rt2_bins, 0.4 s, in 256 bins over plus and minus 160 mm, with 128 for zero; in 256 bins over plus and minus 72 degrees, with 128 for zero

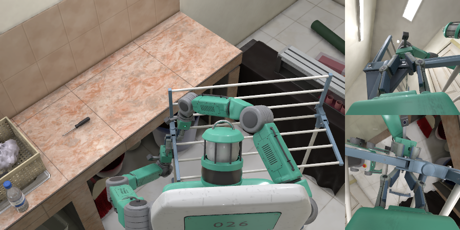R 514 131 152, -12 23 -97, 99 6 -11, 14. L 509 181 145, 12 -16 98, -99 -6 11, 15. Base. Camera -669 139 1821, 62 1 -79, -3 -100 -4

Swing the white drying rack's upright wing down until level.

0 128 123 148 128 128 128 223 123 141 127 132 141 122 222 128 128 128
